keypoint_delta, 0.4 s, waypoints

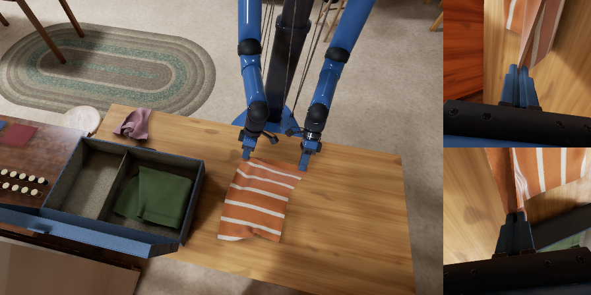R 86 967 494, -15 95 -28, -24 -30 -92, 3. L 310 971 438, -18 71 -68, 18 70 69, 3. Base. Camera 1170, -1 88 48, 100 1 0

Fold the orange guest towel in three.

R495526522504500503506504511 L498523524501503503502511508 B500500500
